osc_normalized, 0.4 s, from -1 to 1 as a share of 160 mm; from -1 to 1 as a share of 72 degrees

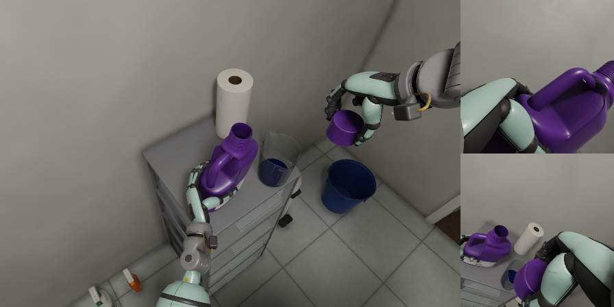R 494 72 438, 0 0 -100, 83 55 0, 51, tips 15 10 124, 24 77 125, 6 76 125, -10 44 55. L 520 299 146, 84 -54 -4, -53 -81 -25, 83, tips 14 4 125, 21 -96 125, 4 -94 126, -13 -92 122. Camera 102 260 838, 59 2 -81, 13 -99 6

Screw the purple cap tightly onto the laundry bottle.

[0.000, 0.000, 0.000, 0.000, 0.000, 0.000, 0.24, 0.000, 0.000, 0.000, 0.000, 0.000, 0.000, 0.000, 0.000, 0.000, 0.000, 0.000, 0.000, -0.096, -0.055, -0.076, -0.076, -0.021, -0.116, -0.43, 0.007, -0.001, 0.000, 0.000, 0.000, 0.000, 0.000, 0.000, 0.000, 0.000, 0.000, 0.000]
